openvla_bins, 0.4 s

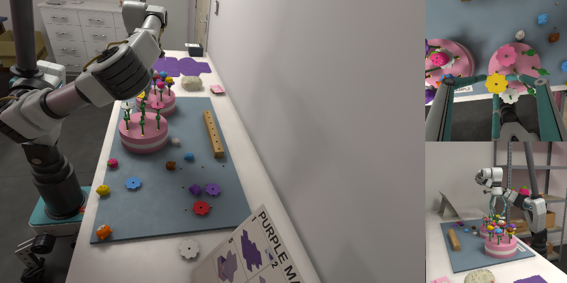R -286 -193 948, -11 78 62, -45 52 -73, 50, tips 0 -31 199, 27 16 200, -27 16 200. Base. Camera 652, 11 -78 -62

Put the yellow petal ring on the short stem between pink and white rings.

126 136 134 129 124 125 69 128 128 128 128 128 128 128 128 128 128 128 128
